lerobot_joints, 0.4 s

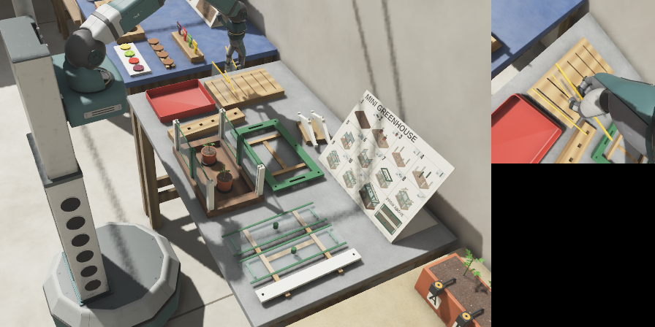R joints -16 62 68 50 17, 615 189 141, -60 0 -80, 80 0 -60, 0, tips 20 62 114, 22 68 93, 5 69 99. Torso joints 768. Base. Camera -181 -1346 1233, 38 63 -68, 88 -47 5
{"j1.pos": -16.5, "j2.pos": 62.2, "j3.pos": 68.0, "j4.pos": 49.6, "j5.pos": 16.8, "grip.pos": 0, "thumb_x.pos": 20.2, "thumb_y.pos": 61.5, "thumb_z.pos": 113.9, "index_x.pos": 22.3, "index_y.pos": 68.3, "index_z.pos": 92.8, "middle_x.pos": 5.3, "middle_y.pos": 68.6, "middle_z.pos": 99.1, "t1.pos": 768.5, "forward.pos": 0.0, "left.pos": 0.0, "turn_left.pos": 0.0}

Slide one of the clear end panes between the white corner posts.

{"j1.pos": -14.9, "j2.pos": 49.9, "j3.pos": 78.3, "j4.pos": 52.1, "j5.pos": 22.3, "grip.pos": 0, "thumb_x.pos": 25.4, "thumb_y.pos": 70.6, "thumb_z.pos": 106.9, "index_x.pos": 22.3, "index_y.pos": 67.5, "index_z.pos": 93.2, "middle_x.pos": 5.3, "middle_y.pos": 66.3, "middle_z.pos": 99.6, "t1.pos": 768.4, "forward.pos": 0.0, "left.pos": 0.0, "turn_left.pos": 0.0}
